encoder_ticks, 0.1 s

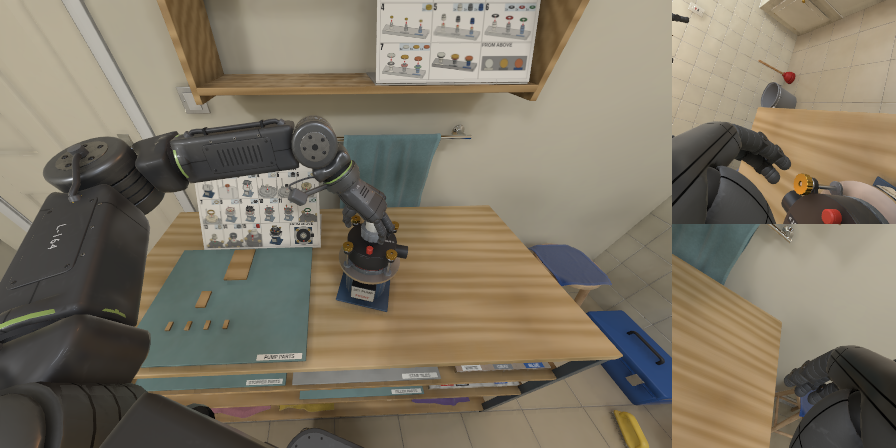R joints 28 104 -4 120 96 -72 30, 419 -385 383, 0 0 -100, 100 0 0, 81, tips 13 -10 103, 18 89 104, 3 90 105, -11 90 102, -24 88 86. L joints 103 47 -90 111 110 -60 -43, 466 72 302, 28 2 -96, 18 98 7, 60, tips 13 -4 105, 20 -78 105, 6 -75 105, -8 -34 56, -18 -33 50. Torso joints 720. Base. Head 18 42. Camera 133 24 617, 71 23 -67, 31 -95 0
2365,3229,2005,3412,3137,1229,2384,81,13,-10,103,18,89,104,3,90,105,-11,90,102,-24,88,86,3217,2578,1020,3315,3303,1362,1563,60,13,-4,105,20,-78,105,6,-75,105,-8,-34,56,-18,-33,50,720,0,0,2048,2252,2525

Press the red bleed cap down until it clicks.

2365,3228,2004,3412,3136,1230,2384,81,13,-10,103,18,89,104,3,90,105,-11,90,102,-24,88,86,3256,2652,1028,3412,3332,1359,1716,60,13,-3,105,20,-76,106,5,-76,105,-8,-34,56,-17,-33,50,720,0,0,2048,2252,2525
